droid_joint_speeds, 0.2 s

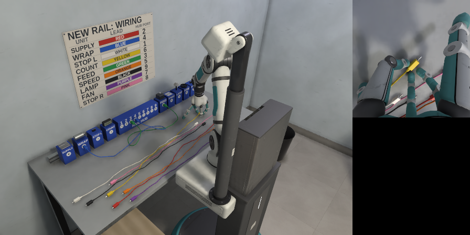R joints 36 24 110 -10 40 152, 466 -332 16, 2 -15 -99, -100 2 -3, 23, tips 0 -19 146, 110 -36 132, 12 16 146, -11 16 146, -113 -36 129. Torso joints 543. Base. Camera -408 812 969, 57 -60 -57, -72 -69 1

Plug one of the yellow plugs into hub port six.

[0.00, 0.01, 0.01, 0.00, -0.02, 0.00, 0.89, 0.000, 0.011, -0.001, -0.003, 0.000, 0.005, -0.006, -0.010, -0.005, 0.005, -0.008, -0.005, 0.005, -0.001, 0.004, 0.000, 0.000, 0.000, 0.00]
